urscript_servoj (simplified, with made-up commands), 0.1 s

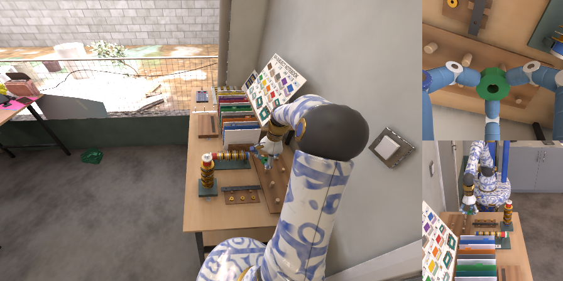R joints 20 24 5 101 -2 55 -3, 503 -123 151, 1 1 -100, 98 -19 1, 31, tips 0 -23 131, 21 12 132, -21 12 132. Torso joints 504. Base. Camera 23 146 735, 74 -4 -68, -5 -100 0
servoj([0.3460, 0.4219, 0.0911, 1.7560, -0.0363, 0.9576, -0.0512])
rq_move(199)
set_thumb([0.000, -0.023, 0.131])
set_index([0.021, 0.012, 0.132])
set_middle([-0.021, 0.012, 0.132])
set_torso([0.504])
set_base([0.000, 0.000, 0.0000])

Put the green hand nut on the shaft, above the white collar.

servoj([0.3062, 0.3471, 0.1392, 1.7473, -0.0468, 1.0515, -0.1179])
rq_move(225)
set_thumb([0.000, -0.016, 0.127])
set_index([0.008, 0.006, 0.124])
set_middle([-0.009, 0.005, 0.125])
